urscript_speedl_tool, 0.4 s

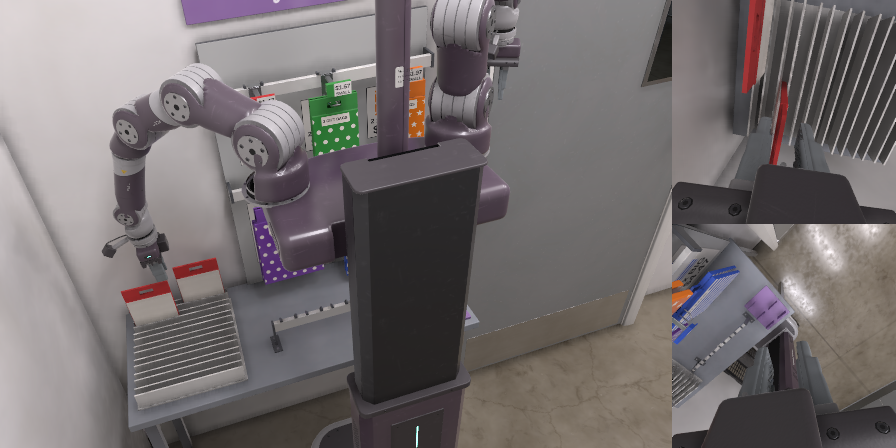R 334 568 1217, 1 100 0, 98 -1 -22, 26. L -515 951 1068, 4 99 11, 29 10 -95, 26. Base. Camera 1184, -4 61 79, 100 6 0

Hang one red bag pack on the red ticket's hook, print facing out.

speedl(in_tool([0.000, 0.000, 0.000, 0.00, 0.00, 0.00]), a=5) # right
rq_move(186) # right
speedl(in_tool([-0.004, -0.002, 0.084, 0.00, 0.00, 0.00]), a=5) # left
rq_move(186) # left
set_base([0.000, 0.000, 0.000])
